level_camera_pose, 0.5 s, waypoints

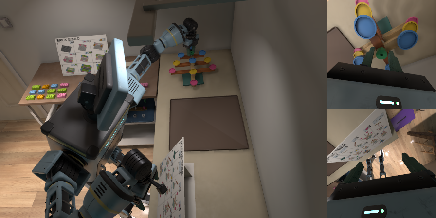R -164 871 367, 0 100 0, -40 0 -92, 110. L 59 1036 1392, -2 100 1, 67 0 75, 39. Base. Camera 1274, -9 75 66, 99 12 0
R459718342500600500460500408110 L515759598498600501567500575039 B500500500

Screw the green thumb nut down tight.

L515759598498600502495498600039
